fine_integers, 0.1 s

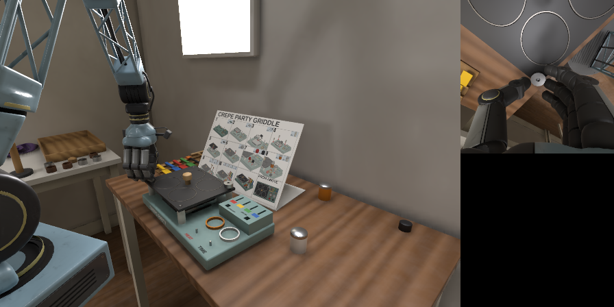R 556 109 119, -2 -1 -100, -99 -16 2, 24, tips 0 -25 176, 30 22 178, 0 23 178, -30 22 178. Base. Camera -105 -478 484, 87 36 -34, 38 -93 -3
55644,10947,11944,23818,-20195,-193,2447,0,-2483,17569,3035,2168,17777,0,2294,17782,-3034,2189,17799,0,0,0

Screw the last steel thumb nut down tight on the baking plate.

55901,10947,11934,21006,-23118,-227,612,0,-2040,17470,3034,2072,17726,0,2126,17740,-3034,2090,17749,-7,0,-4
